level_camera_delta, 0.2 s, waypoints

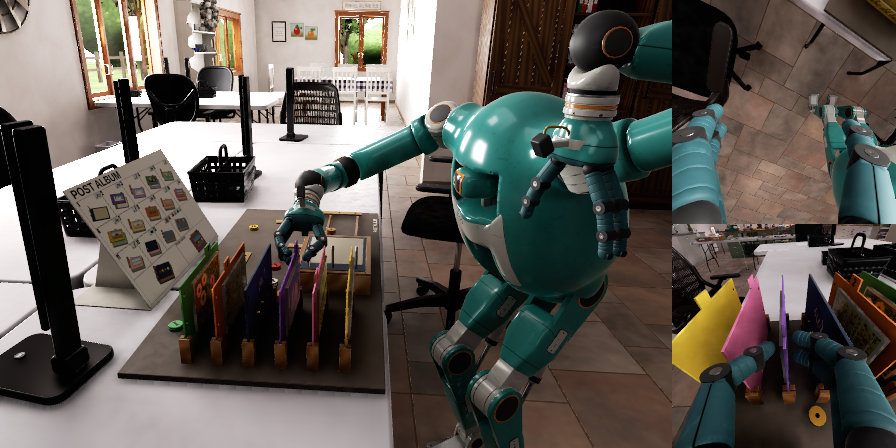R -73 391 853, -7 37 -93, -100 0 7, 19, tips 0 -19 146, 12 17 146, -12 17 147. L 319 222 590, 0 100 0, -35 0 94, 126, tips 0 75 145, 12 -74 147, -12 -74 147. Base. Camera 1275, 0 35 94, 100 -1 0

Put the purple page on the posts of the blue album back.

R499501499500500499501t500500500i500500501m500500500 L500500500500500500500 B500499500
